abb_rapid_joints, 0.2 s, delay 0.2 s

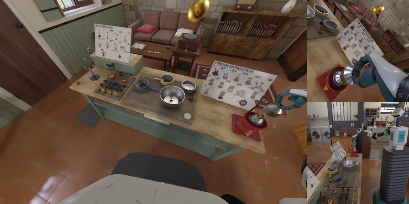R joints 42 54 63 61 -81 -31, 509 -610 282, 1 0 -100, 98 18 1, 24, tips 15 28 125, 24 66 125, 6 67 125, -10 43 56, -22 42 51. Torso joints 397. Base. Camera 73 6 733, 61 11 -79, 17 -99 -1
MoveAbsJ [42.1,53.9,63.0,60.7,-80.7,-31.4], vmax, fine, tool0;
g_MoveTo 23.9;
Set_thumb [15.0,27.6,124.5];
Set_index [23.9,66.0,125.5];
Set_middle [6.2,67.0,125.0];
Set_ring [-9.9,42.8,55.8];
Set_little [-21.9,42.0,51.1];
Set_torso [397.1];
Set_base [0.0,0.0,0.0];

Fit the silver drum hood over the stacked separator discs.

MoveAbsJ [38.5,51.2,59.7,60.4,-74.8,-34.4], vmax, fine, tool0;
g_MoveTo 8.9;
Set_thumb [17.0,44.4,119.6];
Set_index [22.6,56.8,123.0];
Set_middle [6.0,60.0,122.3];
Set_ring [-10.0,43.0,55.6];
Set_little [-21.5,42.1,51.2];
